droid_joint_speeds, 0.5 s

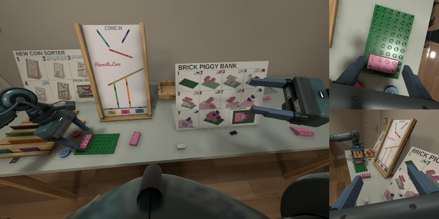R joints -17 49 48 131 -51 68 -57, 329 -270 270, 46 88 -9, 86 -42 29, 87. L joints 35 70 -30 114 -88 92 -57, 387 307 57, 0 -31 -95, -100 3 -1, 73. Torso joints 257. Base. Head -5 43. Camera 112 -7 440, 73 -6 -68, -9 -100 0

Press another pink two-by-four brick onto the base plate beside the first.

[0.40, 0.70, -0.93, 0.08, -0.19, -0.75, 0.23, 0.24, -0.10, 0.25, 0.28, 0.00, 0.48, -0.22, 0.16, 0.33, 0.000, 0.000, 0.000, 0.000, 0.00, 0.00]
